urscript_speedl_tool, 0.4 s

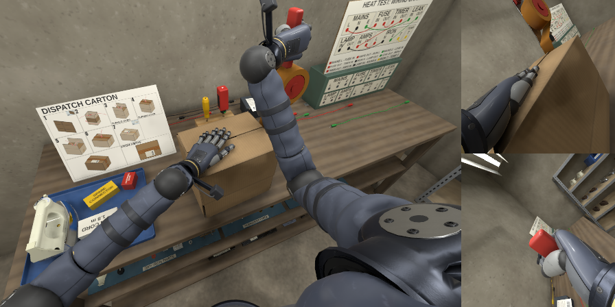R 150 169 615, -4 1 100, 100 -5 4, 0, tips 17 59 99, 20 34 74, 4 33 74, -8 25 71, -19 27 72. L -46 507 421, 20 88 44, -35 48 -81, 32, tips 57 -103 74, 27 -145 95, 4 -154 101, -18 -146 97, -39 -123 85. Base. Head -28 48. Camera 692, 0 74 67, 100 0 0

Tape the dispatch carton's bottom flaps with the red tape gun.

speedl(in_tool([0.013, -0.101, -0.044, -0.02, 0.13, -0.32]), a=5) # right
rq_move(255) # right
set_thumb([0.000, 0.000, 0.000]) # right
set_index([0.000, 0.000, 0.000]) # right
set_middle([0.000, 0.000, 0.000]) # right
set_ring([0.000, 0.000, 0.000]) # right
set_little([0.000, 0.000, 0.000]) # right
speedl(in_tool([0.000, 0.000, 0.000, 0.00, 0.00, 0.00]), a=5) # left
rq_move(179) # left
set_thumb([-0.003, -0.002, -0.001]) # left
set_index([0.001, 0.006, 0.009]) # left
set_middle([0.000, 0.002, 0.000]) # left
set_ring([-0.001, 0.000, 0.001]) # left
set_little([-0.002, 0.001, 0.001]) # left
set_base([0.000, 0.000, 0.000])
set_head([0.00, 0.00])
